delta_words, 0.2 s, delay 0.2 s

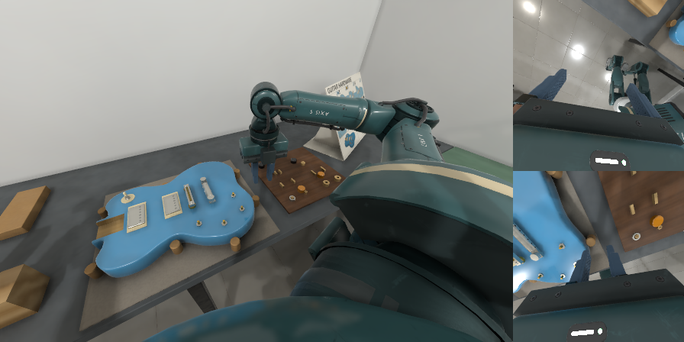R 17 322 370, -1 100 1, 96 1 28, 30. L -440 85 -158, 0 100 0, 73 0 69, 110. Base. Head -43 39. Camera 424, 0 63 78, 100 0 0

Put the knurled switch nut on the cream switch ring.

R right 87 down 35 away 5 cw 6 L tipaway 0 B500500500 E500500
